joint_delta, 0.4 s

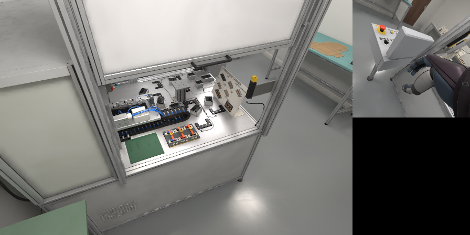R joints 116 -2 92 127 -75 -54 -66, 288 -499 209, 2 0 -100, 33 -94 1, 32, tips 12 17 104, 20 62 105, 5 62 105, -8 33 56, -18 33 50. Torso joints 663. Base. Camera -1315 -2550 1252, 44 58 -69, 80 -60 0

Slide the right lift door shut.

R501499499501499499500501t500500500i500500500m500500500r500500499l500500499 B512451371
